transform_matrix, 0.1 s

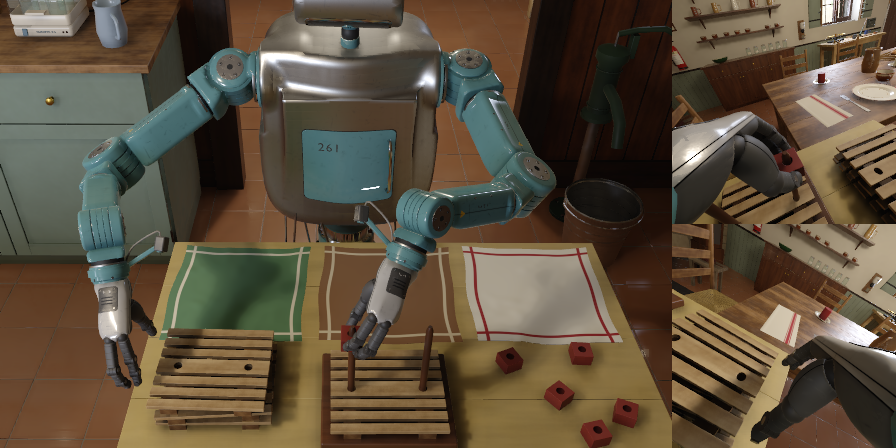R 633 -351 888, 1 25 -97, 100 -7 -1, 92, tips 15 -8 124, 21 97 127, 4 101 125. L 664 -1 971, 0 -50 -86, -100 0 0, 29, tips 15 -25 124, 21 -69 125, 4 -70 125. Base. Camera 1398 -28 1779, -78 0 -62, 0 100 0
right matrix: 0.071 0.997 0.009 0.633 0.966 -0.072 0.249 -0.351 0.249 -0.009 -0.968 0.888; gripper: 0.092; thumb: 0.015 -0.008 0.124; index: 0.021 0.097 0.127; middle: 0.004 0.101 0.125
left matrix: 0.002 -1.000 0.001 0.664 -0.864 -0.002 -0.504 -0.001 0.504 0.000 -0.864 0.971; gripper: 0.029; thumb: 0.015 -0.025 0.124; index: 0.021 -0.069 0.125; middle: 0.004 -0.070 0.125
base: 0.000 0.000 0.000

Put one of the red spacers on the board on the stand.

right index: 0.021 0.100 0.125; middle: 0.004 0.102 0.125
left matrix: 0.003 -1.000 -0.002 0.664 -0.868 -0.002 -0.497 -0.001 0.497 0.003 -0.868 0.965; gripper: 0.015; thumb: 0.016 -0.035 0.122; index: 0.021 -0.061 0.123; middle: 0.004 -0.065 0.124
